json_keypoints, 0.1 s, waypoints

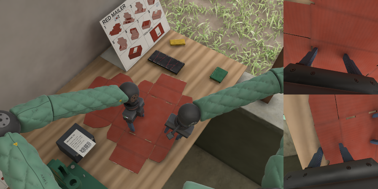R 536 -184 23, 20 16 -97, 75 61 25, 50. L 661 -66 16, -13 -11 -99, 61 -79 0, 80. Base. Camera 41 175 1149, 54 -23 -81, -40 -92 0
{"right": {"points": [511.9, -203.0, 139.4, 509.3, -205.0, 14.5, 561.7, -162.4, 32.3]}, "left": {"points": [676.9, -53.8, 134.3, 691.3, -105.7, 16.1, 630.1, -27.2, 16.0]}, "base": [0.0, 0.0, 0.000]}

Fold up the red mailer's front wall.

{"right": {"points": [517.2, -199.7, 155.1, 514.5, -201.2, 30.1, 566.9, -158.7, 48.0]}, "left": {"points": [676.3, -53.3, 118.8, 690.0, -106.1, 0.8, 629.2, -26.7, 0.6]}}
